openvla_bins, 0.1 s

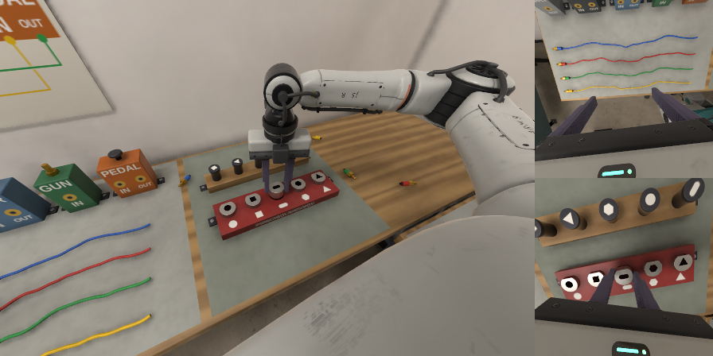R 25 23 504, 0 69 72, 100 -5 5, 41. L -557 138 84, 0 69 72, 88 -34 32, 128. Base. Head -28 46. Camera 438, 0 -69 -72

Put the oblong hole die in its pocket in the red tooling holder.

128 129 129 128 128 128 56 128 128 128 128 128 128 255 128 128 128 128 128
